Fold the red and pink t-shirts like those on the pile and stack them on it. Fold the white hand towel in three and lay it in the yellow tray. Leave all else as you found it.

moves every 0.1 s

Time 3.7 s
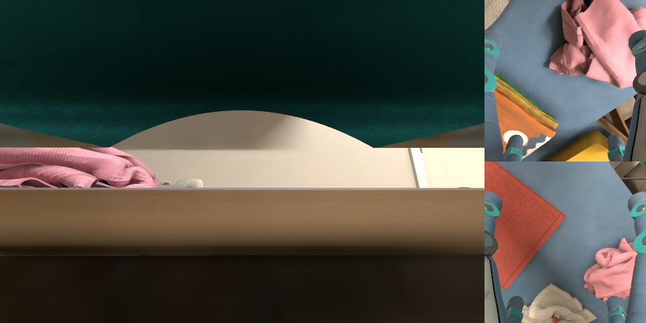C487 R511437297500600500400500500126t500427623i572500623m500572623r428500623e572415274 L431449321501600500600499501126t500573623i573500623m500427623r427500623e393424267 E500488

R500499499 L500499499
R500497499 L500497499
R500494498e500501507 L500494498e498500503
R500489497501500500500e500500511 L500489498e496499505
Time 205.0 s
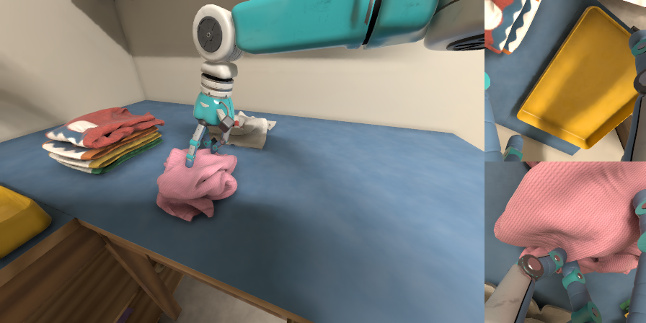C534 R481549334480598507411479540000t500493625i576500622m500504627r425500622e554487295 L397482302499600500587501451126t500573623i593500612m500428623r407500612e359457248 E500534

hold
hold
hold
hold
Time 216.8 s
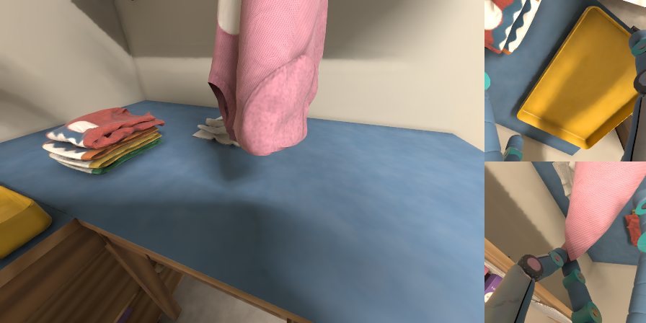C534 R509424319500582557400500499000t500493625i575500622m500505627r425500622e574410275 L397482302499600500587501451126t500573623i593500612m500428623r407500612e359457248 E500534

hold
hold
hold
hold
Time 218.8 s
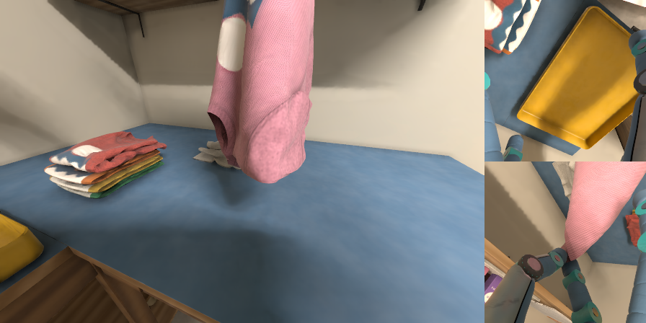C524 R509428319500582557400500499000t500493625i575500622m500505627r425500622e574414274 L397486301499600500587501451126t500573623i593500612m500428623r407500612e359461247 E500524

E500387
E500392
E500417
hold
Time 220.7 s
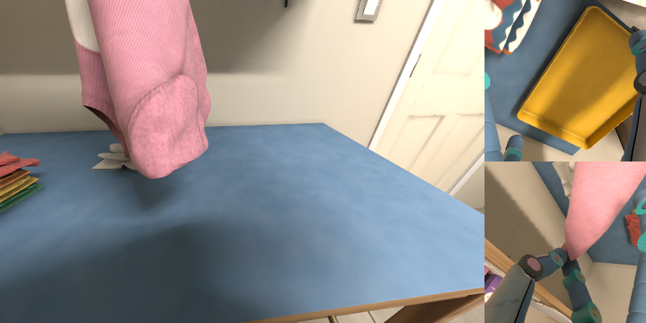C532 R467425313474582551411500454000t500493625i575500622m500505627r425500622e544411303 L374483246499600500600501495126t500573623i593500612m500428623r407500612e366458181 E473532

hold
hold
hold
hold
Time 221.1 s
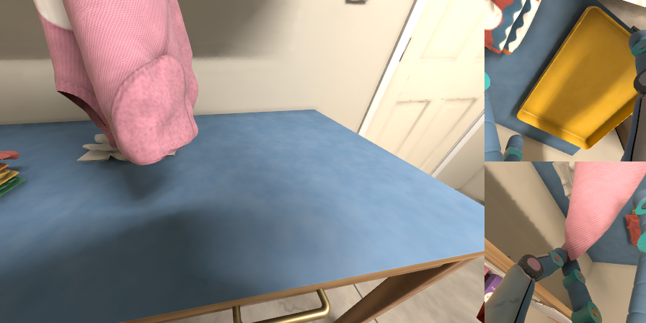C534 R464424312472582550413500451000t500493625i575500622m500505627r425500622e542410304 L374482243499600500600501498126t500573623i593500612m500428623r407500612e367457178 E471534

hold
hold
hold
hold
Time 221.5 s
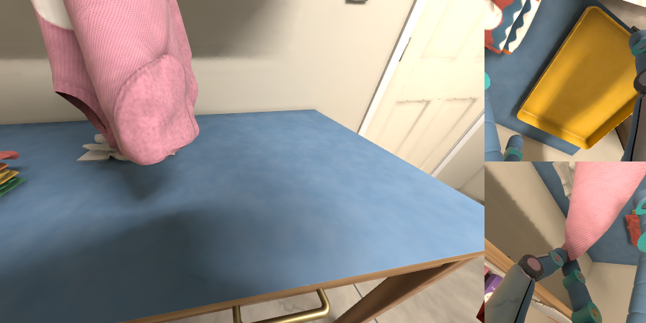C534 R464424312472582550413500451000t500493625i575500622m500505627r425500622e542410304 L374482243499600500600501498126t500573623i593500612m500428623r407500612e367457178 E471534

hold
hold
B500500499
B500500492
B500500478
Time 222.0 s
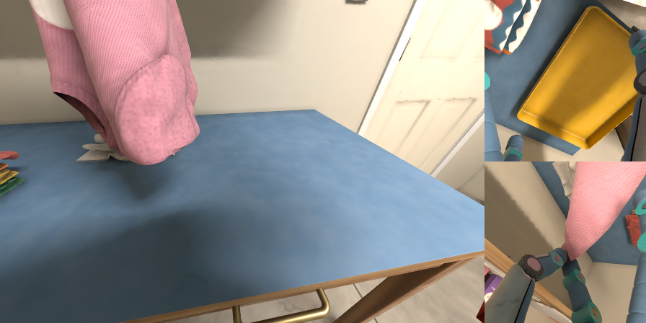C534 R464424312472582550413500451000t500493625i575500622m500505627r425500622e542410304 L374482243499600500600501498126t500573623i593500612m500428623r407500612e367457178 E471534

L501499500 B500500461
B500499447
R501499501 B500497438
L500499502 B500496431
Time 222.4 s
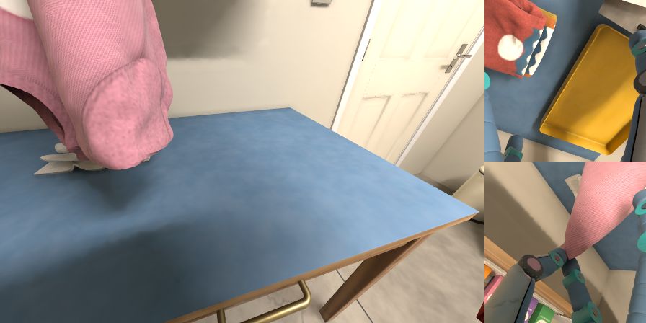C534 R464424312472582550413500451000t500493625i575500622m500505627r425500622e542410305 L374482243499600500600501498126t500573623i593500612m500428623r407500612e367457178 E471534

R501499500 B500494429
B500492432
B500490438
B500488448
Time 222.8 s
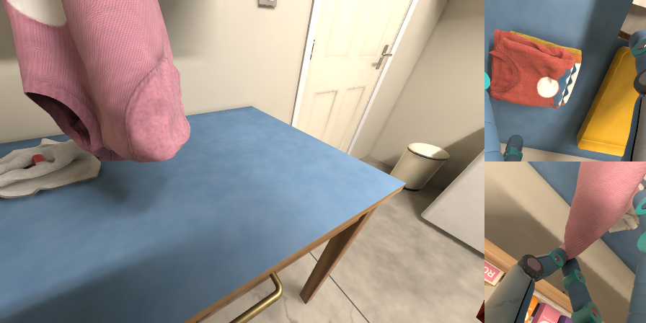C534 R464424312472582550413500451000t500493625i575500622m500505627r425500622e542411305 L374482244499600500600501498126t500573623i593500612m500428623r407500612e367458178 E471534

L500499499 B499486462
B499484478
hold
R500497497 L501498496
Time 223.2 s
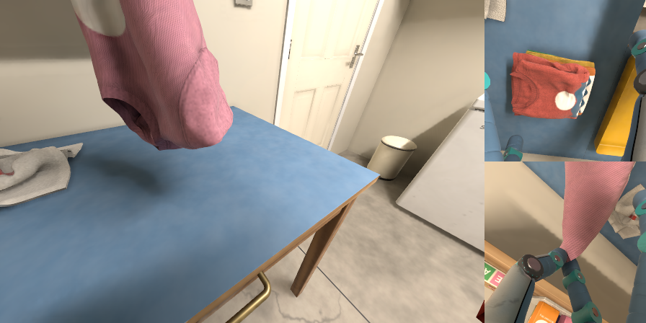C534 R464425313472582550413500451000t500493625i575500622m500504627r425500622e542410304 L374482243499600499600501498126t500573623i593500612m500428623r407500612e367457178 E471534

R500498498 L501498497
hold
hold
hold
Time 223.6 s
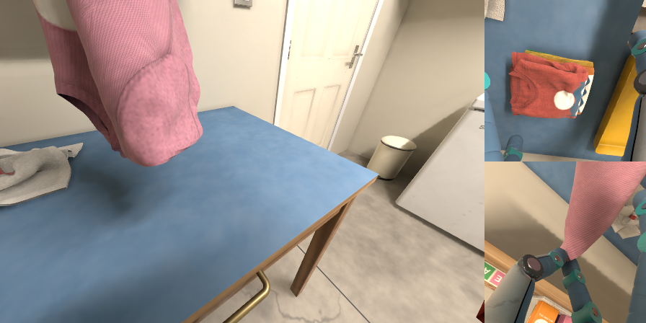C534 R464424312472582550413500451000t500493625i575500622m500504627r425500622e542410304 L374482243499600500600501498126t500573623i593500612m500428623r407500612e367457178 E471534

hold
B500500500
hold
hold
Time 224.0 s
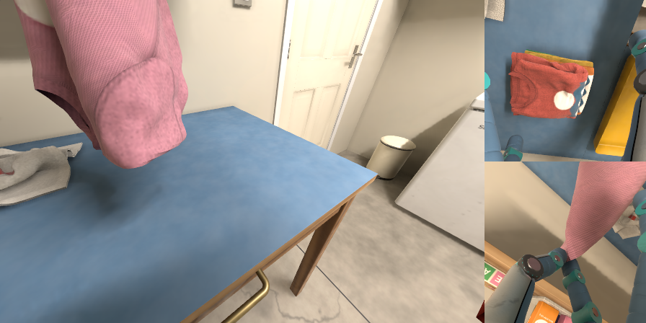C534 R464424313472582550413500451000t500493625i575500622m500504627r425500622e542410304 L374482243499600500600501498126t500573623i593500612m500428623r407500612e367457178 E471534

hold
hold
L500499499
hold
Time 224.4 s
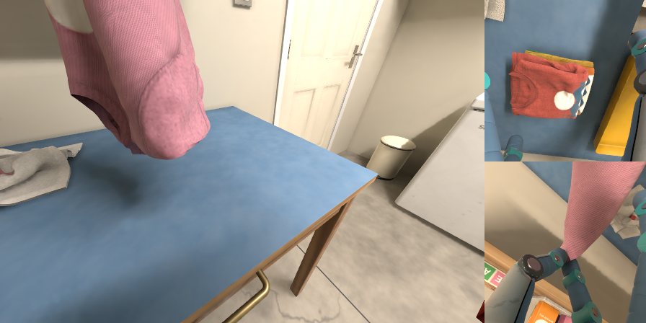C534 R464424313472582550413500451000t500493625i575500622m500504627r425500622e542410304 L374482243499600500600501498126t500573623i593500612m500428623r407500612e367457178 E471534

hold
hold
R519499513500503500500e522496504
R539499526499506501500e540498510
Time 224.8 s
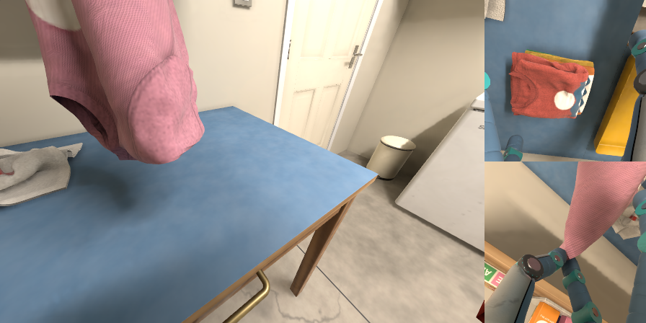C534 R467425315473582551412501452000t500493625i575500622m500504627r425500622e546410305 L374483243499600500600501498126t500573623i593500612m500428623r407500612e367457178 E471534

R549499532498507502500e545503514 L502498499
R547501531498507501500
R542502529499507500500
R540503527499508500500
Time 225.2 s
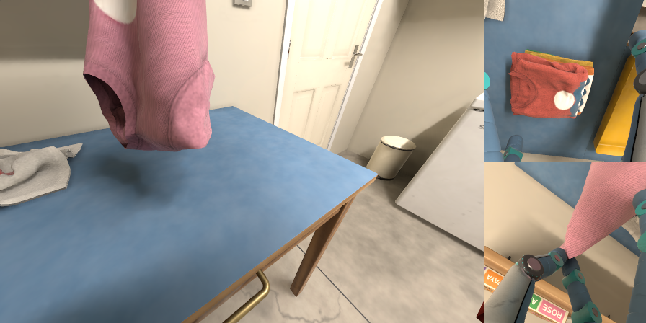C534 R486425328477583551408498462000t500493625i575500622m500504627r425500622e563412311 L374482243499600500600501498126t500573623i593500612m500428623r407500612e367457177 E471534

R539503526499508501500
R538503525499507501500
R535504523499507500500e528508502
R532505522498508500500e526507500
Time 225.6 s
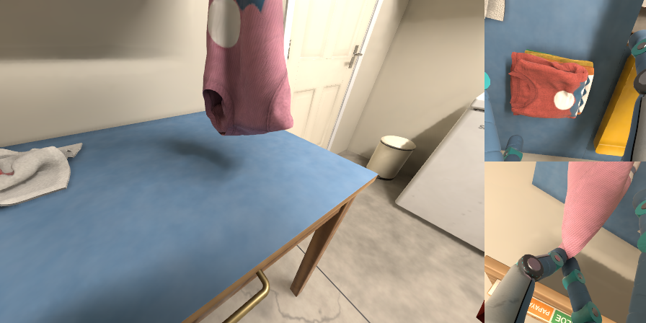C534 R502428340482583552404497472000t500493625i575500622m500504627r425500622e576417314 L374482243499600500600501498126t500573623i593500612m500428623r407500612e367457177 E471534

R530505521498508501500
R529506520499507501500
R527506518499507501500
R524507516499508501500
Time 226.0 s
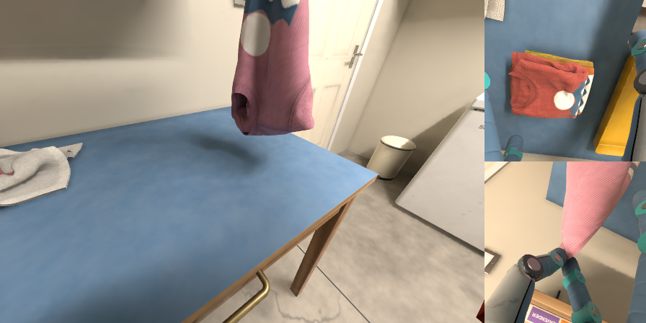C534 R515431349486584552402495483000t500493625i575500622m500504627r425500622e585421314 L374482243499600500600501498126t500573623i593500612m500428623r407500612e367457177 E471534

R521507514499508501500
R519507512499507500500
R518508511499507500500 L501499500
R515508510499507501500
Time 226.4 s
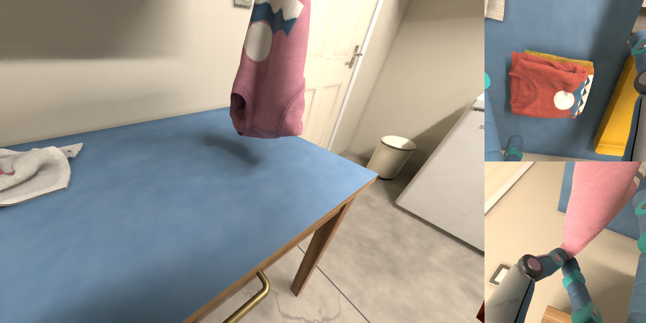C534 R523435355491585552400494494000t500493625i575500622m500504627r425500622e590424314 L374482243499600500600501498126t500573623i593500612m500428623r407500612e367457177 E471534

R511508508498508501500
R508508506498508501500 L500498499
R506508504499507501500
R504509502499506501500
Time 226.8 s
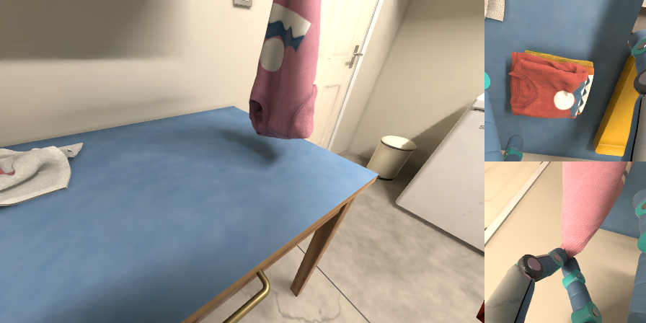C534 R527439358496586550400492505000t500494625i575500622m500504627r425500622e592426315 L374482243499600500600501498126t500573623i593500612m500428623r407500612e367457178 E471534

R502510501498504501500
R499511500498502500500
R499514500498500500500t500530476
R499515499498500500500e503503500
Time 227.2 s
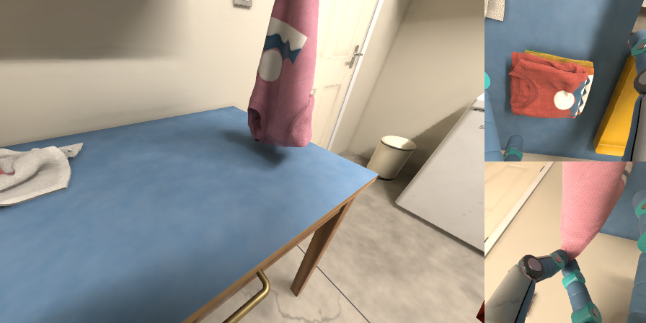C534 R527445358497588548401492509000t500495624i575500622m500503627r425500622e593427316 L374482243499600500600501498126t500573623i593500612m500428623r407500612e367457178 E471534

R499516499498500500500
R498515498498500500500
R495516498496500500500
R492516496496499501500
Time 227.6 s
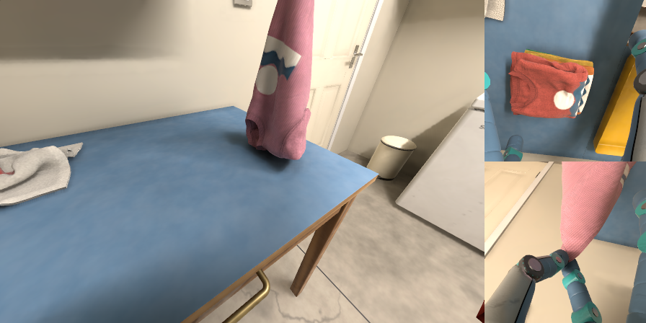C534 R526452358497589545401492510000t500495624i575500622m500503627r425500622e593429317 L374482243499600500600501498126t500573623i593500612m500428623r407500612e367457178 E471534

R488517493496499501500
R483516489496499502500
R479516487495500502500
R477516486495500501500
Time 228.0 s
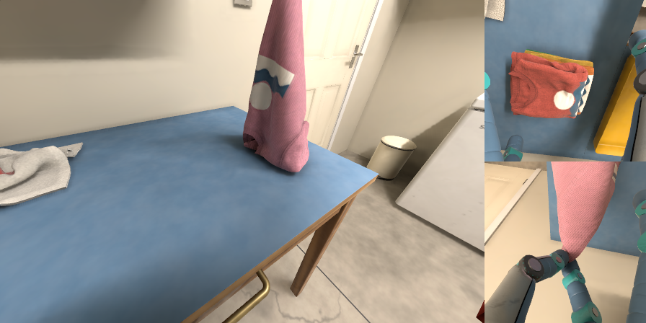C534 R520459355495592540401491509000t500495624i575500622m500503627r425500622e590431319 L374482243499600500600501498126t500573623i593500612m500428623r407500612e367457178 E471534

R475517485495499501500
R475518484496499501500e483500506
R475518484496500501500
R476518485496500502500
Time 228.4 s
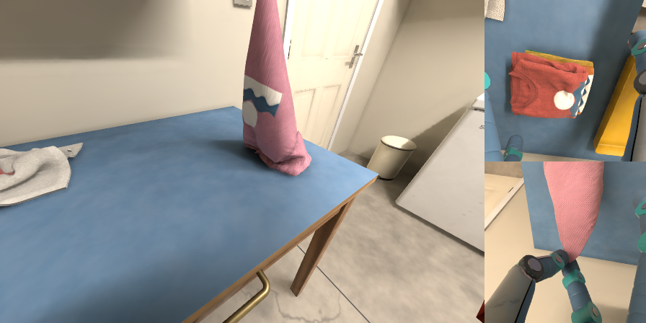C534 R508468347494594533401490509000t500495624i575500622m500503627r425500622e582431322 L374482243499600500600501498126t500573623i593500612m500428623r407500612e367457178 E471534

R477520486495500502500
R479520487495499501500
R479520487496499501500
R478521487496500501500
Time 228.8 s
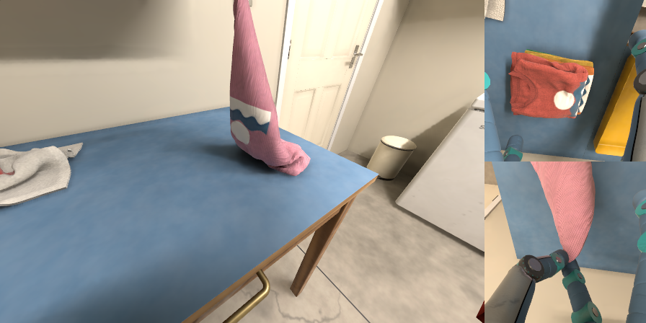C534 R498478341492596526401489509000t500495624i575500622m500503627r425500622e575434325 L374482243499600500600501498126t500573623i593500612m500428623r407500612e367457177 E471534

R478522486496500501500
R478522487496500501500
R478523486496499501500
R478523486496499501500
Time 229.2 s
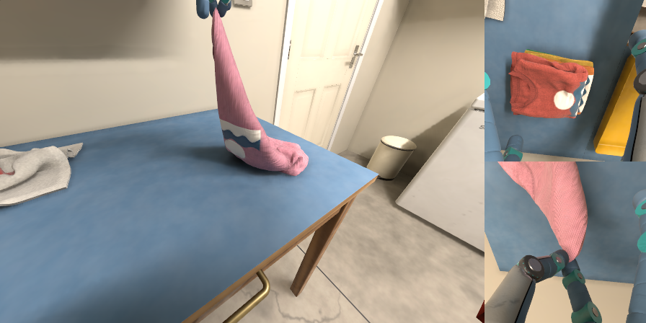C534 R489488336491598520401489510000t500495624i575500622m500503627r425500622e566439327 L374482243499600500600501498126t500573623i593500612m500428623r407500612e367457178 E471534

R478523486495500501500
R477523486495500501500
R477523486496499501500
R477523485496499501500
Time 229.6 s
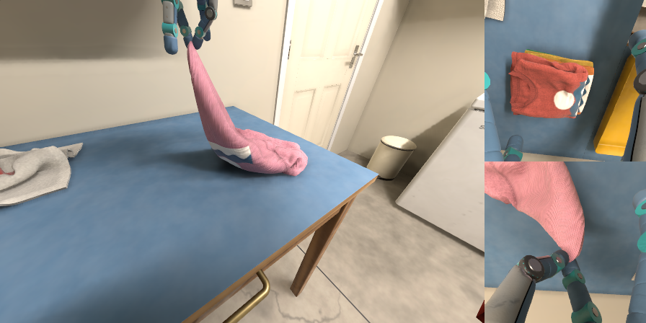C534 R479499329490599513401489510000t500496624i575500622m500503627r425500622e556444329 L374482243499600500600501498126t500573623i593500612m500428623r407500612e367457177 E471534

R478523485496500501500
R477523485496500501500
R477522485497500501500
R476522485498500502500
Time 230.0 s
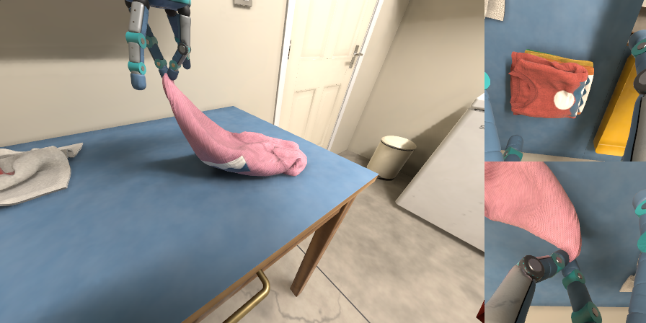C534 R469509323489599508401488511000t500496624i575500622m500503627r425500622e546451329 L374482243499600500600501498126t500573623i593500612m500428623r407500612e367457177 E471534

R476522484498500502500
R475523483498499502500
R475523484498500502500
R475522484498500502500
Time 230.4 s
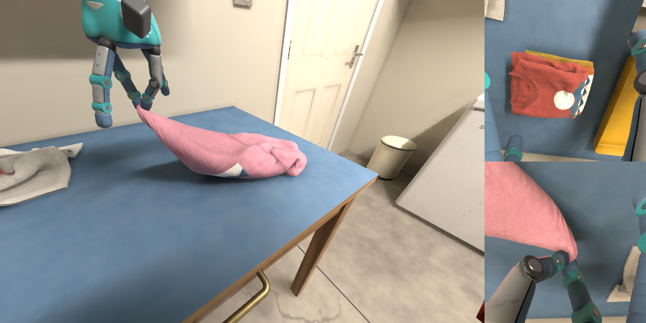C534 R458520316487599505402486511000t500496624i575500622m500503627r425500622e536458327 L374482243499600500600501498126t500573623i593500612m500428623r407500612e367457177 E471534

R475522484498500502500e475514491
R475522483498500502500e474514489
R476521483498500501500e475515488
R477520484498499501500
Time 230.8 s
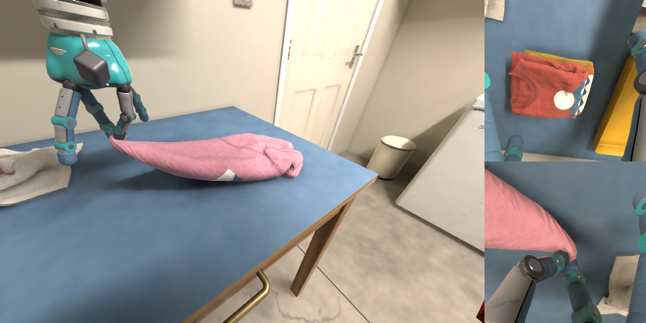C534 R447530309485599502402485511000t500496624i575500622m500503627r425500622e525465322 L374483243499600500600501498126t500573623i593500612m500428623r407500612e367457177 E471534

R477519485498499502500
R478519485498500502500
R480517486498500502500
R481515487499500503500
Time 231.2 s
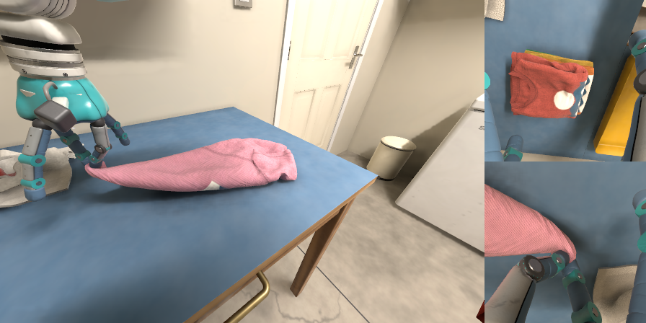C534 R438539303483598498402483511000t500496624i575500622m500503627r425500622e517472316 L374483243499600500600501498126t500573623i593500612m500428623r407500612e367457177 E471534

R481514487499500503500
R482514487499500502500
R482513487498500502500
R483513488498500502500
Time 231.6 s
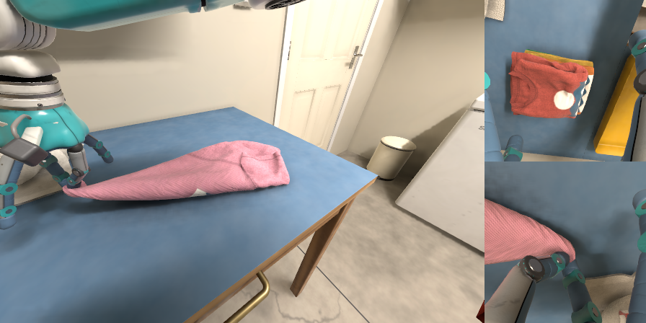C534 R429546297480598496403480511000t500496624i575500622m500503627r425500622e511478310 L374483243499600500600501498126t500573623i593500612m500428623r407500612e367457177 E471534

R483512488499500502500
R485510489499500502500
R491505493499500502500
hold
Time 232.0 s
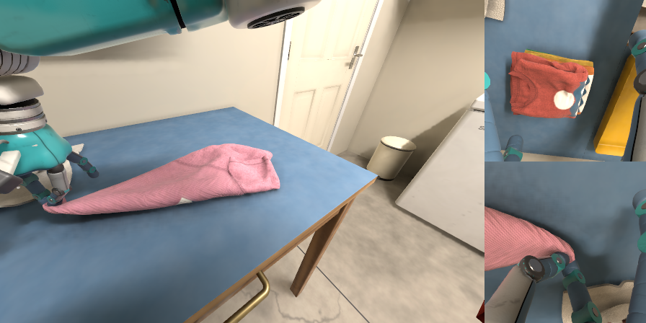C534 R423550293477597494403478512000t500496624i575500622m500503627r425500622e506482305 L374483243499600500600501498126t500573623i593500612m500428623r407500612e367457177 E471534

hold
hold
hold
hold
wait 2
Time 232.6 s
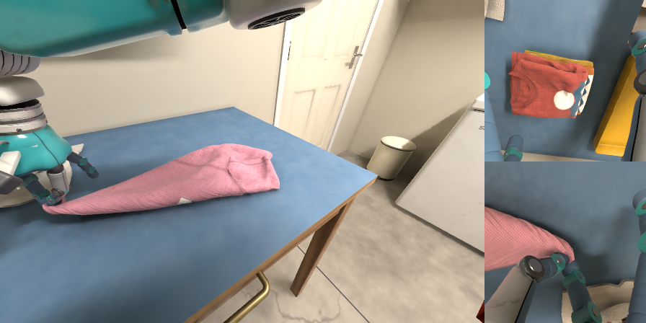C534 R423550293477597494403477512000t500496624i575500622m500503627r425500622e506482305 L374483243499600500600501498126t500573623i593500612m500428623r407500612e367457177 E471534

R500502499t500528477m500456461
R500504500t500515487i505500498m500469477r494500497
R500504500t500492497i512500494m500492491r487500493
R500502500t500470499i516500491m500519497r484500490
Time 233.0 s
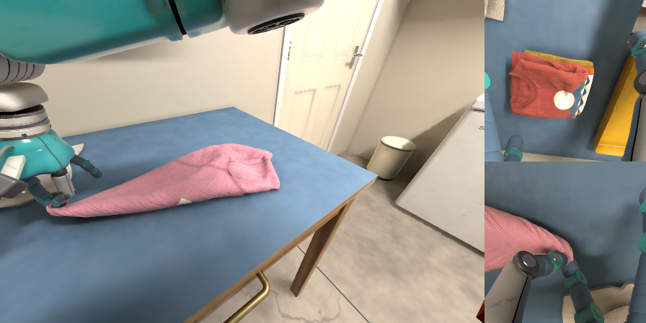C534 R423552294477597494403478512000t500494623i580500620m500503626r420500620e506483304 L374483243499600500600501498126t500573623i593500612m500428623r407500612e367457177 E471534

Rm500536496r486500490
R500499498t500472500i509500493m500538497r490500492
R500498498t500489500m500524499r493500495
R499497499t500496500i503500497m500510500
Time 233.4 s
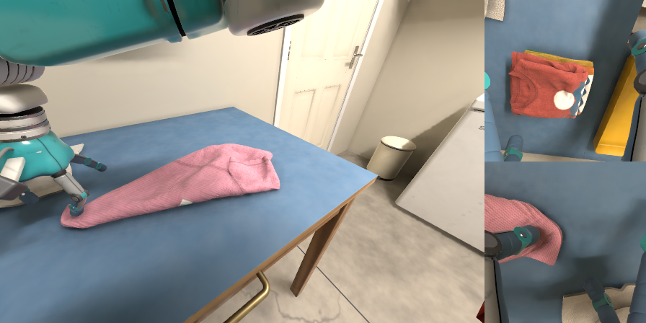C534 R423552293477597494403477512061t500462623i592500612m500536622r404500609e506484304 L374483243499600500600501498126t500573623i593500612m500428623r407500612e367457177 E471534

R499497499i503500497m500502501
R500496499t500501500i502500498
R501492500500501499500i505500496
R503487501500502498500e499489503
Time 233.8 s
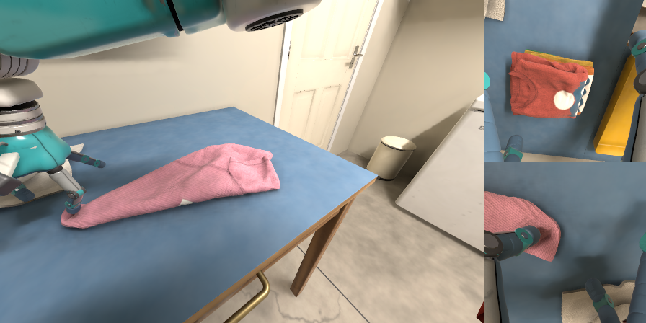C534 R423550293478597494403478513061t500463623i593500612m500537623r404500608e505483304 L374483243499600500600501498126t500573623i593500612m500428623r407500612e367457177 E471534

R505480502500503498500
R506474503500503498500
R507469504500503498500
R508468504500503497500
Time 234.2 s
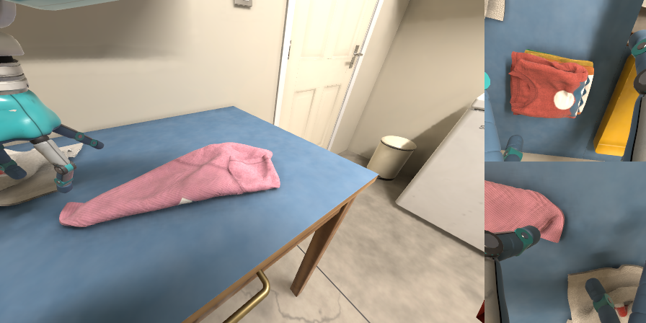C534 R426538295480598496403481517061t500463623i596500609m500537623r404500608e507475307 L374482243499600500600501498126t500573623i593500612m500428623r407500612e367457178 E471534

R509468505500503497500
R510471505500503498500
R510474505500506498500
R510477505500509497500
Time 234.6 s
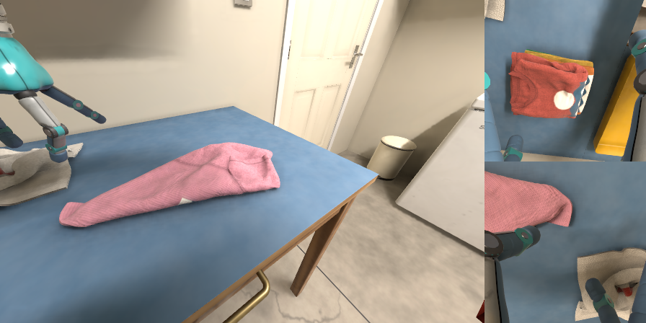C534 R430527298484599497404485524061t500463623i596500609m500537623r404500608e509468310 L374482243499600500600501498126t500573623i593500612m500428623r407500612e367457177 E471534

R511478505500510497500e508484506
R513479506499510498500e509483508
R514479506499510498500
R515478505500510498500
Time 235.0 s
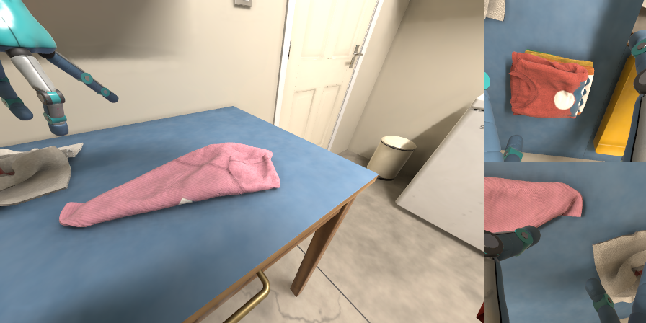C534 R434519300486599498408488537061t500463623i596500609m500537623r404500608e513461313 L374482243499600500600501498126t500573623i593500612m500428623r407500612e367457177 E471534

R516480505500511497500
R517480506499511497500
R518480506499510498500
R520480507500510498500
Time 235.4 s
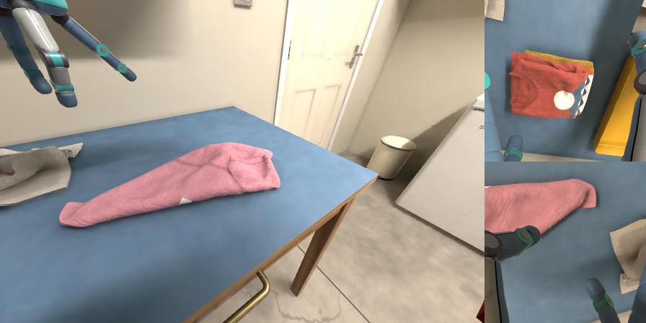C534 R442510303490599499415492553061t500463623i596500609m500537623r404500608e518456316 L374482243499600500600501498126t500573623i593500612m500428623r407500612e367457177 E471534

R521481507500510497500
R521481506500510497500
R522481507500511497500
R523482507499511498500
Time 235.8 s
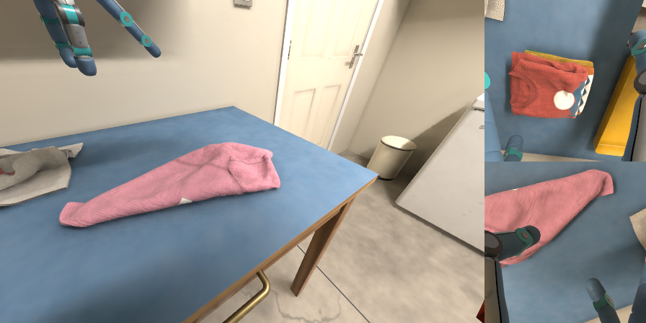C534 R452503307494600501425495566061t500463623i596500609m500537623r404500608e525450320 L374482243499600500600501498126t500573623i593500612m500428623r407500612e367457177 E471534

R525483507499510498500
R526484508500510497500e520486506
R526484508500510497500
R526484508499510498500
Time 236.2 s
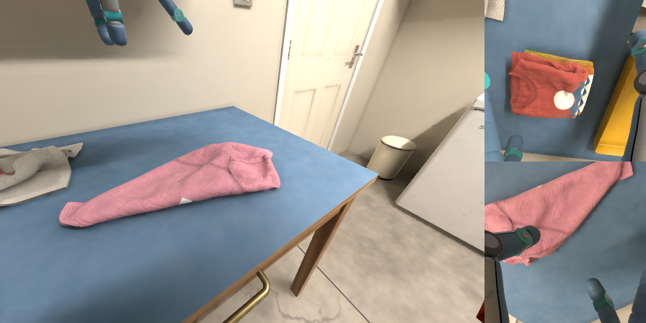C534 R463496311497600501435498576061t500463623i596500609m500537623r404500608e534445323 L374482243499600500600501498126t500573623i593500612m500428623r407500612e367457178 E471534

R528485509499511498500
R527487508500510497500
R517491504500506498500
R506496501
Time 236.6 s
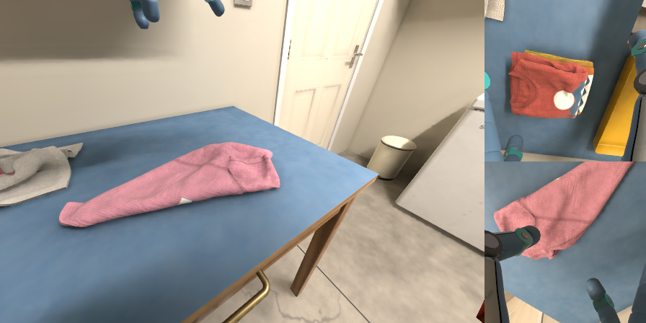C534 R471492314500600500445500583061t500463623i596500609m500537623r404500608e543442325 L374482243499600500600501498126t500573623i593500612m500428623r407500612e367457178 E471534

hold
hold
R504499500500497500500t500504500m500496500
R508500501500495500500
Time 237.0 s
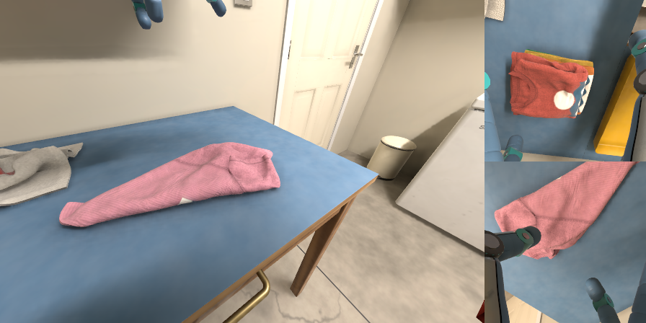C534 R472492314500600500443500582059t500463623i596500609m500536623r404500608e543442326 L374482243499600500600501498126t500573623i593500612m500428623r407500612e367457178 E471534

R511500503500493500500t500505500m500495500
R512501504500492500500t500505500m500496500
R512502504500492500500t500504500m500496500
R513503503500491500500t500504500m500496500
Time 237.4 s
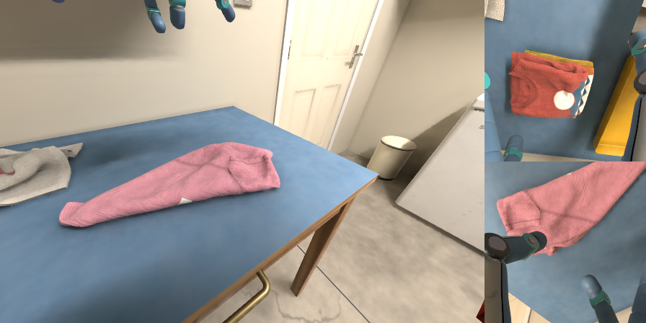C534 R477493316500600500433500575047t500470623i596500609m500531623r404500608e548444327 L374482243499600500600501498126t500573623i593500612m500428623r407500612e367457178 E471534

R516505504500489500500t500506498i499500500m500491497r501500501
R517507505500488500500t500502500i500500499m500498500r501500500
R518509505501487500500t500507498i499500500m500490497r501500501
R520512505501486500500t500498501i502500498m500502501r499500499
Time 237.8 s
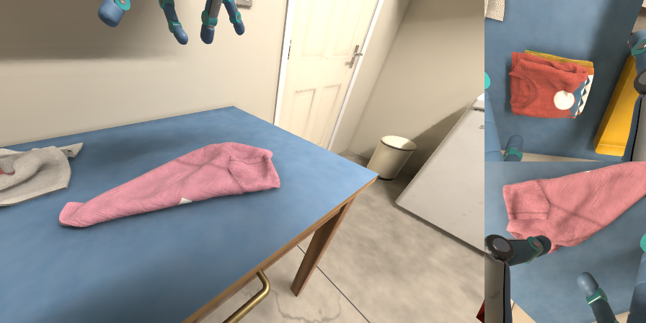C534 R485497318500600500421500561035t500476622i592500612m500524621r404500609e555446329 L374482243499600500600501498126t500573623i593500612m500428623r407500612e367457177 E471534

R521515505500484500500t500498501i502500498m500502501r499500499e522508504
R522517506500483500500i504500496e522508503
R523520505500483500500r499500499
R523522505500483500500r497500497
